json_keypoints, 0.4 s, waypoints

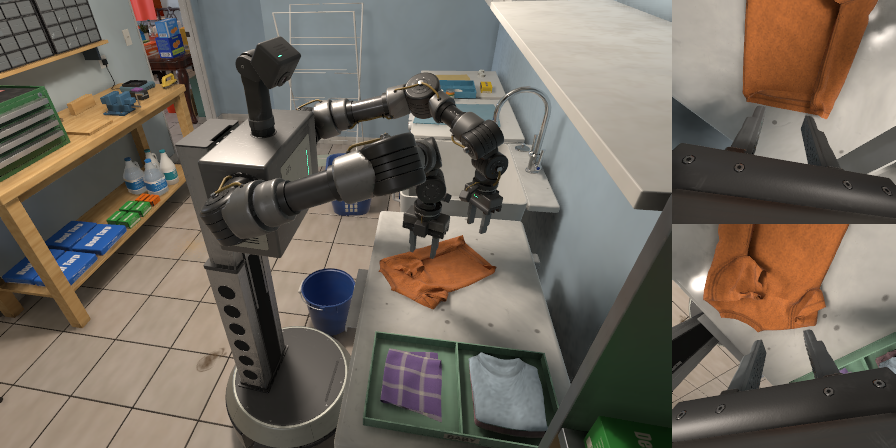R 483 -21 1009, 0 0 -100, 96 -28 0, 47. L 630 149 996, 0 -1 -100, -61 79 -1, 45. Base. Camera 498 -886 1713, -23 78 -58, 97 26 -4
{"right": {"points": [483.2, -20.9, 1129.1, 451.0, -11.3, 1009.1, 515.5, -30.3, 1009.1]}, "left": {"points": [629.7, 150.3, 1116.2, 609.6, 175.1, 996.0, 649.7, 123.6, 996.4]}, "base": [0.0, 0.0, 0.000]}

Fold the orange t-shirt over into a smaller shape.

{"right": {"points": [492.9, -27.9, 1114.7, 460.7, -30.8, 994.7, 524.6, -24.8, 994.6]}, "left": {"points": [641.8, 139.2, 1097.7, 622.1, 163.8, 977.8, 660.4, 114.6, 977.6]}}
